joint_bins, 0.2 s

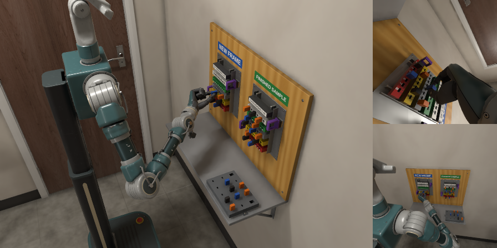R joints 8 36 -33 121 4 -3 -67, 534 -30 1153, 97 8 25, -8 100 0, 0, tips 17 36 123, 17 57 125, 6 45 62, -10 43 56, -22 42 51. Torso joints 837. Base. Camera 10 -1183 1974, 26 74 -62, 94 -35 -3

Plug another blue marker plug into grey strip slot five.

130 128 127 126 128 128 129 0 128 128 128 128 128 128 128 128 128 128 128 128 128 128 128 128 128 128 128
